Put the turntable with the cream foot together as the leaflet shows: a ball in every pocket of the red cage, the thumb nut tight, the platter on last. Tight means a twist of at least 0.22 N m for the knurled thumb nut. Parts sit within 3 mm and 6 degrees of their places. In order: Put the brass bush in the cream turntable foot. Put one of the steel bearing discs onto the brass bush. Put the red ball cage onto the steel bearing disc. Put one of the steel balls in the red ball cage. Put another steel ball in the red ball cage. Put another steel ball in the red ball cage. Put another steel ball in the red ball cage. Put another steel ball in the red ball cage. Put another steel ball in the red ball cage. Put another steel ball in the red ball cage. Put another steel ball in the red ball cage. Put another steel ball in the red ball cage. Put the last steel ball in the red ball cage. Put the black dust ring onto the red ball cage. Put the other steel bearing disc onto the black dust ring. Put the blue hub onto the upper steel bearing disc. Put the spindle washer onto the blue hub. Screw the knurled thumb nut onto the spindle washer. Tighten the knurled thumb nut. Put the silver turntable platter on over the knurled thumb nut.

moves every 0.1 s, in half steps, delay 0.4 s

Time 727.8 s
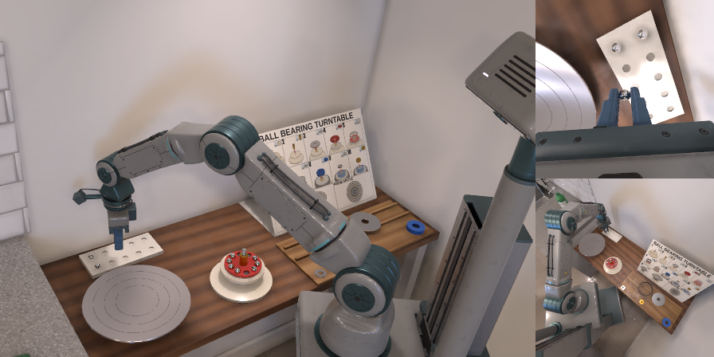C533 R433747538500600500472500596015e497645501

R608482507
R608486507
R609488504
R609492504
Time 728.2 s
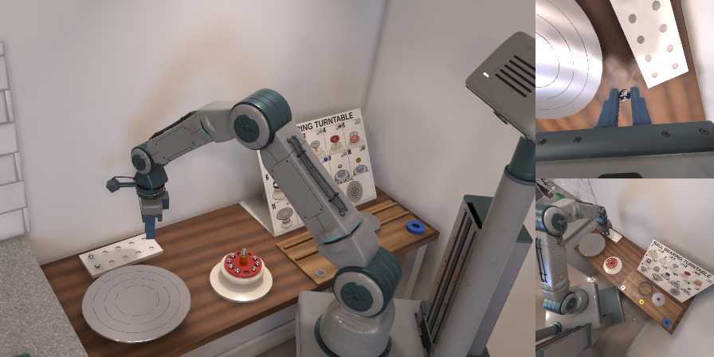C533 R453739539499600500473499596015e511629500

R610494506
R610498506
R610500506
R607502505
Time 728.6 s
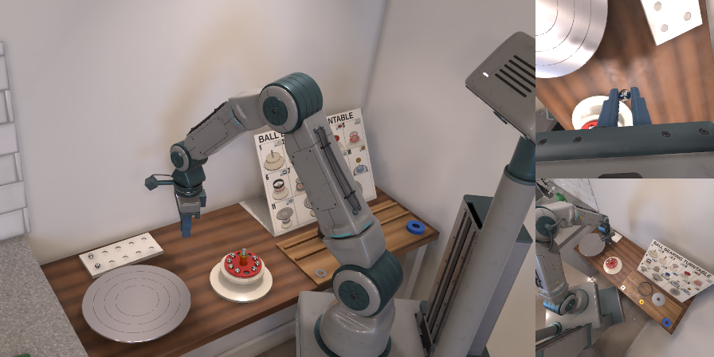C533 R476736541499600500472499596015e524618499

R589506504
R560514502
R529514502
R512508501
